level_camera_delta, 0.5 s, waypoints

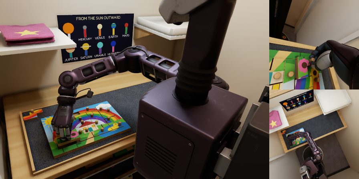R -207 512 531, 0 100 -1, -4 -1 -100, 6, tips 12 29 104, 20 48 105, 5 48 105, -8 35 52, -18 34 47. Base. Camera 572, 3 49 87, 100 -7 0

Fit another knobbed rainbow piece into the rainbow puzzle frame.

R500503500500500500494t501504499i500499500m500499500r500500500l500500500 B500500500
